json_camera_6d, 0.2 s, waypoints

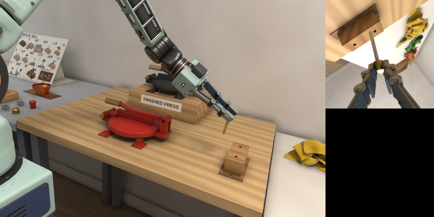R 194 12 716, 73 68 -5, 53 -52 67, 16. Base. Camera 406, 9 -94 -34
{"arm": {"position": [0.194, 0.012, 0.716], "rotation": [-0.434, 0.514, 0.740, 0.529, -0.520, 0.671], "gripper": 0.016}, "base": [0.000, 0.000, 0.000]}

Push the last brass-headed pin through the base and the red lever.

{"arm": {"position": [0.142, 0.016, 0.703], "rotation": [-0.383, 0.187, 0.905, 0.665, -0.624, 0.410], "gripper": 0.000}, "base": [0.000, 0.000, 0.000]}
